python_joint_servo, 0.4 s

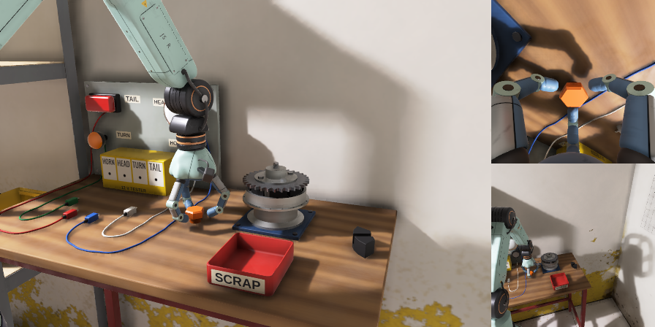R joints 1 26 111 0 32 -130, 431 -13 14, 0 -1 -100, -63 78 -1, 50, tips 0 -33 134, 29 17 134, -29 16 134. Torso joints 194. Camera -100 -648 365, 71 65 -28, 67 -74 -1
arm.servo_j([0.025, 0.451, 1.944, -0.006, 0.561, -2.268])
arm.gripper.move(0.050)
arm.move_thumb(0.000, -0.033, 0.134)
arm.move_index(0.029, 0.017, 0.134)
arm.move_middle(-0.029, 0.016, 0.134)
torso.move(0.194)

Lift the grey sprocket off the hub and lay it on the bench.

arm.servo_j([0.025, 0.439, 1.944, -0.006, 0.573, -2.268])
